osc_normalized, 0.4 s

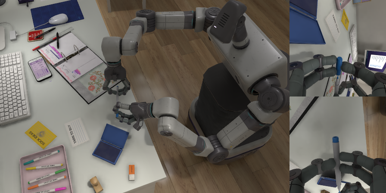R 751 -46 81, 7 30 -95, -96 27 1, 4, tips 0 -12 129, 12 10 130, -12 10 130. L 788 64 104, 77 -45 -44, 35 -28 89, 6, tips 0 14 129, 12 -9 131, -12 -9 131. Camera 854 587 988, -19 -53 -83, -94 34 1

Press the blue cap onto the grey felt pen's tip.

[0.015, 0.061, 0.008, 0.000, 0.000, 0.000, 1.00, 0.000, 0.000, 0.000, 0.000, 0.000, 0.000, 0.000, 0.000, 0.000, 0.000, 0.000, 0.000, 0.000, 0.000, 0.000, 1.00, 0.000, 0.000, 0.000, 0.000, 0.000, 0.000, 0.000, 0.000, 0.000]
